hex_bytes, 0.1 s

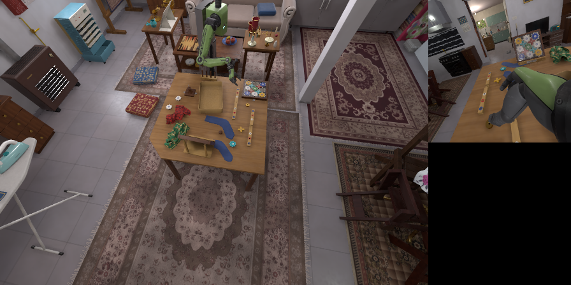R 202 1231 1362, 68 64 -35, -45 0 -89, 42, tips 15 7 124, 15 87 126, 6 43 74, -10 40 66. Base. Camera 1482, -2 87 49, 100 3 0

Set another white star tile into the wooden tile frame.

8008008008008008008E5800800800800800800800800800800800800683808768
